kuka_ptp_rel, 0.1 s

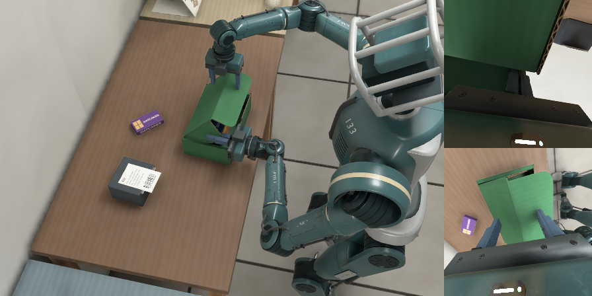R joints 80 37 -73 86 82 -101 -43, 520 -202 1009, -1 0 -100, -100 1 1, 72. L joints 36 8 -80 89 -52 -75 89, 523 -42 927, 100 -3 -2, 3 100 2, 2. Torso joints 427. Base. Camera 168 845 2222, 19 -54 -82, -96 -29 -3

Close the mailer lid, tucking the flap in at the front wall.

R: PTP_REL {A1 -0.49, A2 -0.14, A3 -0.11, A4 -0.49, A5 -0.42, A6 0.70, A7 -0.40}
R: GRIP(68.8)
L: GRIP(0.2)
